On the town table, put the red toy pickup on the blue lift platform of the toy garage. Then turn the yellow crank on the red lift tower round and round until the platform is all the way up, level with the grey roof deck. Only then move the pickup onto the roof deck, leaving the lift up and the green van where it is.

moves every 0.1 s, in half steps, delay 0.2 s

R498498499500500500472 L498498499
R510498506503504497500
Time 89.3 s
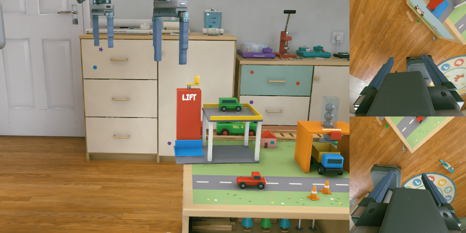C515 R495525484501600500567500426080e472463474 L435525596500600500567500426080e416463580

R528496516507512492500
R550496528509518489500
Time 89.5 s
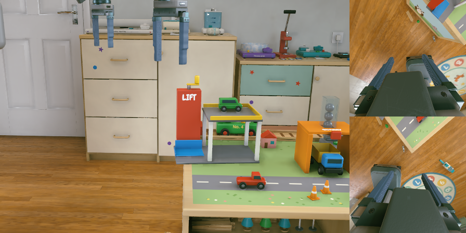C515 R496525485501600501567500426080e472463474 L435525596500600500567500426080e416463580

R565494535512524486500
R574492537512526484500
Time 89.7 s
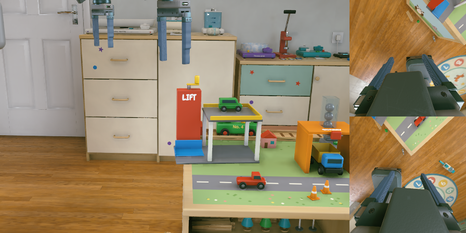C515 R501525488505600503562500421060e475463475 L435525596500600500567500426080e416463580

R574490537511528481500
R574488537510528479500
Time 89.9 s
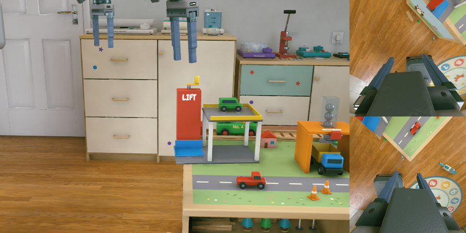C515 R509525492511599507554500416052e479463477 L435525596500600500567500426080e416463580

R574488537509528481500
R575486536509526481500
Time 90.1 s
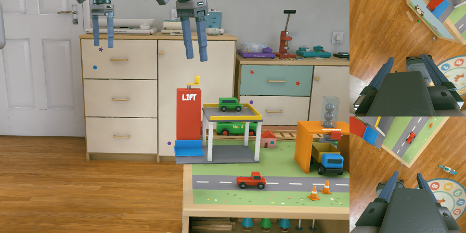C515 R517524496519598509545500411052e482463479 L435525596500600500567500426080e416463580

R575484536509526481500
R573482535507528480500
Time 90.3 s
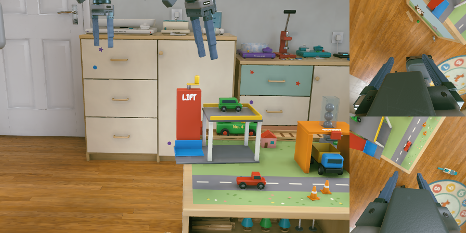C515 R525523500526596510536500407052e485463482 L435525596500600500567500426080e416463580

R575480536506528478500
R575478536504528477500
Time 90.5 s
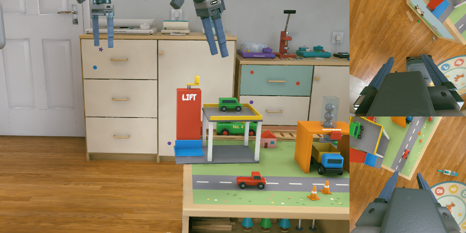C515 R531522502531594510530500404052e487463484 L435525596500600500567500426080e416463580

R575476533503528479500
R573476532503526479500
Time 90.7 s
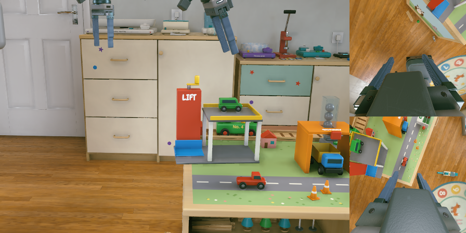C515 R539520506539592508520500402052e490463488 L435525596500600500567500426080e416463580

R573474532501526477500
R561476527500522482500
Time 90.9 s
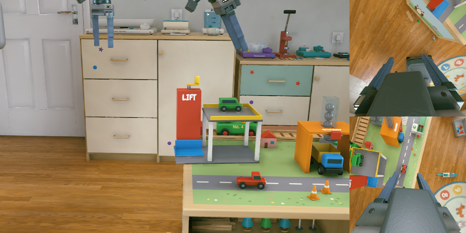C515 R548518511548587503507500400052e496463496 L435526596500600500567500426080e416463580

R541482520501516487500
R519488509501508493500
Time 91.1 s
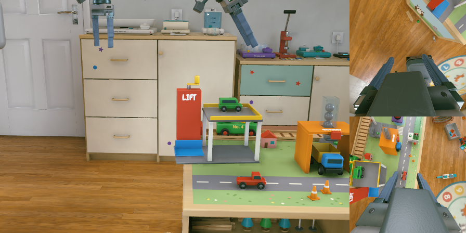C515 R554516513553585500500500400052e498463499 L435526596500600500567500426080e416463580

hold
hold
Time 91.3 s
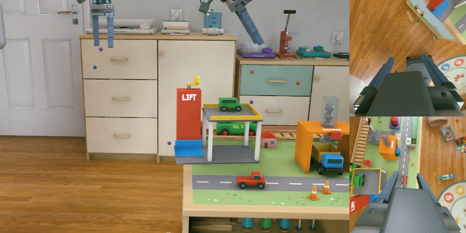C515 R558515515557582497495500400052e501463504 L435526596500600500567500426080e416463580

R498496499
hold
hold
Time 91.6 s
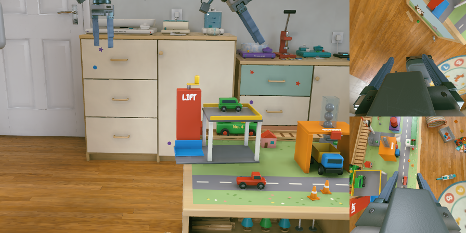C515 R558514515557582497495500400052e501463504 L435526596500600500567500426080e416463580

hold
R497496497
hold
R498496499
hold
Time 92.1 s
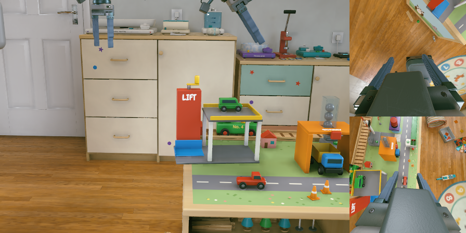C515 R558514515557582497495500400052e500463503 L435526596500600500567500426080e416463580

hold
R498500499 L498500499
R498506499e500510503 L498508499e500510500
R498514499e500518503 L498516499e500518500
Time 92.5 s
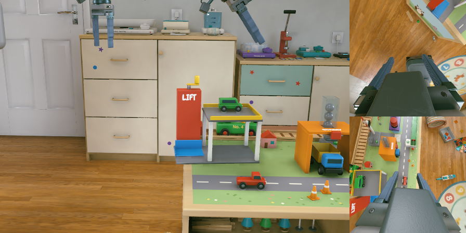C515 R558515515557582497495500400052e501463503 L435526596500600500567500426080e416463580

R498522499e500526503 L498524499e500526500
R498530499e500532503 L497530500e500532500
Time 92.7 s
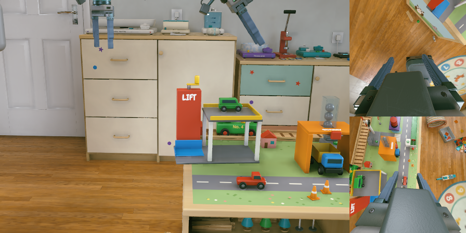C515 R558516515557582497495500400052e501463503 L435527596500600500567500426080e416463580

R498536499e500540503 L497536500e500540500
R498542499e503542503 L498542499e500542500
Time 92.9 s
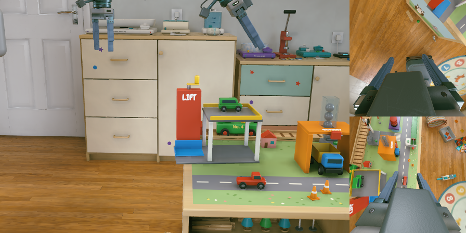C515 R558520515557582497495500400052e500468503 L435531596500600500567500426080e416468580

R498548499e504546501 L498550499e500546500
R498554499e509546502 L500556500e502546501
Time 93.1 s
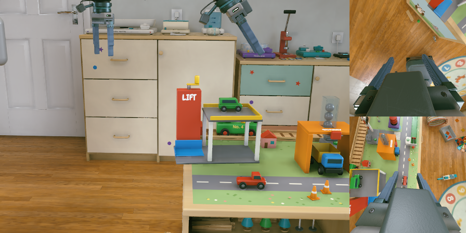C515 R558524515557582497495500400052e501472503 L435535596500600500567500426080e416472580

R498554499e509546502 L500556500e502546501
R497552500e506546502 L498556499e500546500
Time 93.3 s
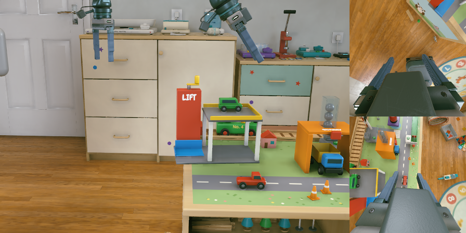C515 R558530515556583497495500400052e501478503 L435540596500600500567500426080e416478580

R497550500e502546504 L498556499e500546500
R497550500e503546503 L498556499e500546500
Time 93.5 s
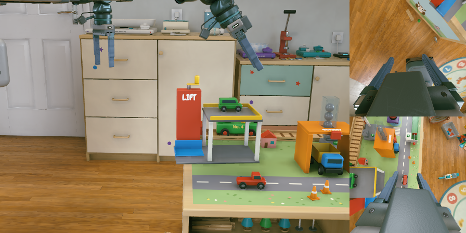C515 R558535515555583497495500400052e501482503 L435545596500600500567500426080e416482580

R498550499e503546503 L498556499e500546500
R498550499e503546503 L498554499e500546500
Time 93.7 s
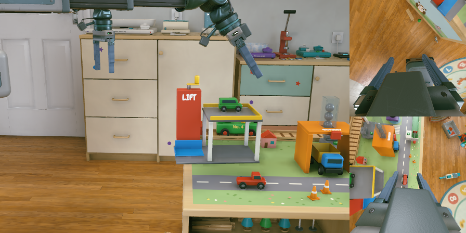C515 R558540515555583497495500400052e501487503 L435550596500600500567500426080e416487580

R498552499e504546501 L497558500e500546500
R500548500e503546503 L497554500e500546500
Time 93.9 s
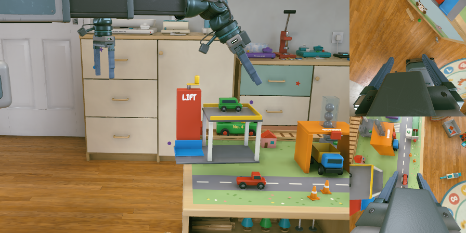C515 R558545515555583498495500400052e501492503 L435555596500600500567500426080e416492580

R500548500e503546503 L498554499e500546500
R498550499e502546501 L500556500e502546501
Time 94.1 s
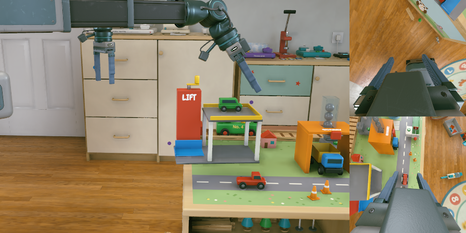C515 R558550515555583498495500400052e501497503 L435560596500600500567500426080e416497580

R498552499e502546501 L500556500e502546501
R498552499e503546503 L498556499e500546500
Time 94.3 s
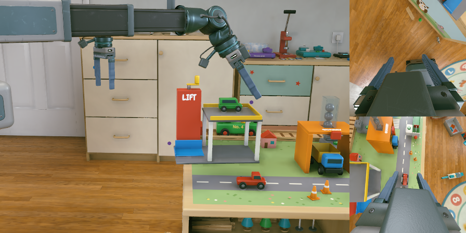C515 R558555515555583498495500400052e501502503 L435565596500600500567500426080e416502580

R498552499e503546503 L498558499e500546500
R498550499e502546501 L498558499e500546500
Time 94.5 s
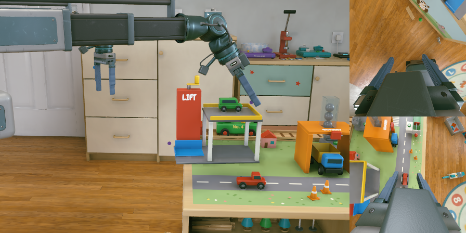C515 R558560515555583497495500400052e502507503 L435570596500600500567500426080e416507580

R498548499e500546503 L498554499e500546500
R497548500e500546503 L498554499e500546500
